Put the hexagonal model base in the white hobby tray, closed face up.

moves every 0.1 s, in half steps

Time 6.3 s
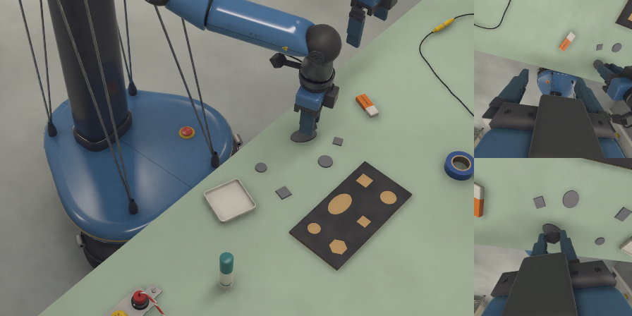C552 R549819514500600501461500408029e474743538 L578786552500600500438500421094e522748605

R489494489
R473490473
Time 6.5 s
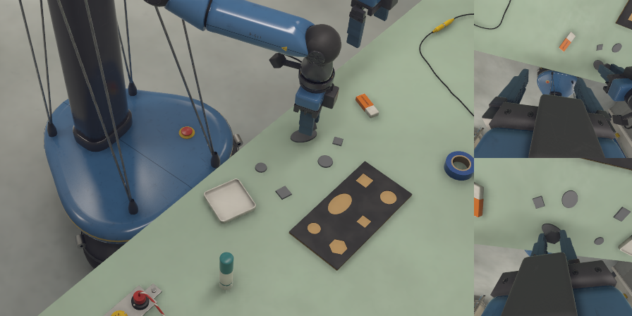C552 R548818513500600500461500408029e473744537 L578786552500600500438500421094e522748605

R455486454
R440486439
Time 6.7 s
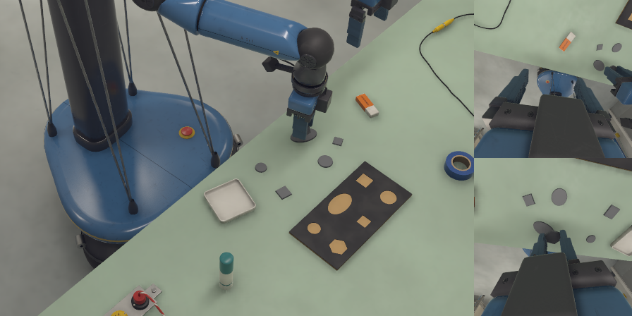C552 R543817508500600500461501408029e469746536 L578786552500600500438500421094e522748605

R431490430
R430494429
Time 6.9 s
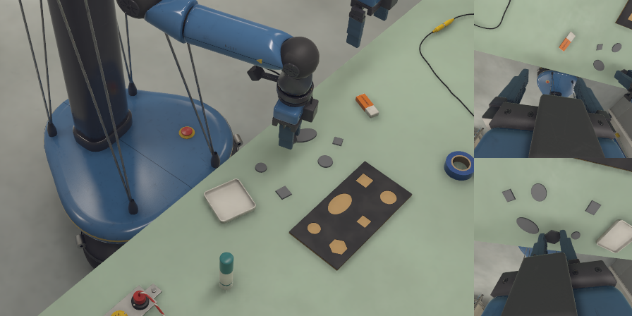C552 R536815501501600501461501408029e464749534 L578786552500600500438500421094e522748605

R430498429499500501500
R430504429
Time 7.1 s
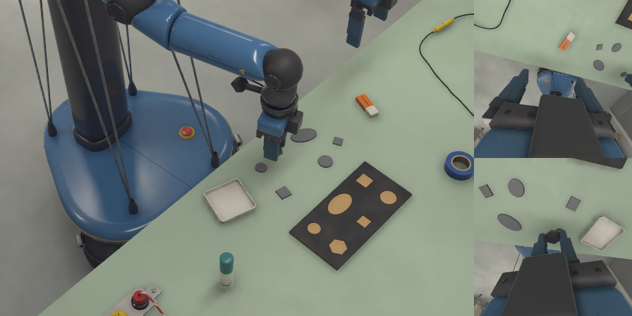C552 R528815492500600501461501408029e459751532 L578786552500600500438500421094e522748605

R430508429
R431512430
